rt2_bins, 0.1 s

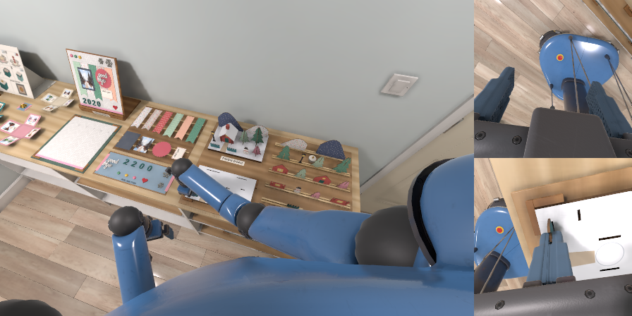R 487 104 62, 2 3 -100, 87 -50 0, 2. L 299 232 156, 0 -1 -100, 0 -100 1, 94. Base. Camera 98 -15 899, 53 -12 -84, -22 -98 0

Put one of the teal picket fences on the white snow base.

0 128 128 127 128 128 128 255 128 128 128 128 128 128 0 128 128 128
